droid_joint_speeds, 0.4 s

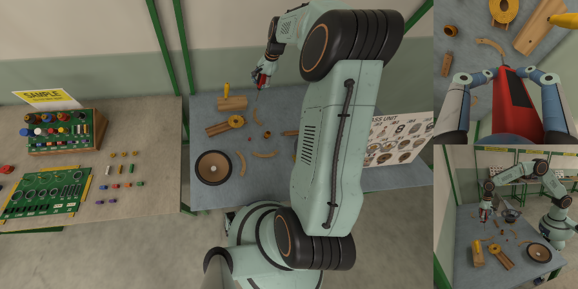R joints 8 38 72 0 56 -11, 641 -88 257, 17 -3 -99, 98 7 16, 40, tips 0 -23 145, 24 15 146, -28 16 145. Torso joints 317. Base. Camera 34 203 751, 48 -5 -87, -10 -99 0

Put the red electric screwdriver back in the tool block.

[-0.24, 0.60, -1.01, -0.08, 0.43, 0.42, 0.83, 0.000, 0.000, 0.000, 0.000, 0.000, 0.000, 0.001, 0.003, 0.000, 0.000, 0.000, 0.000, 0.000]
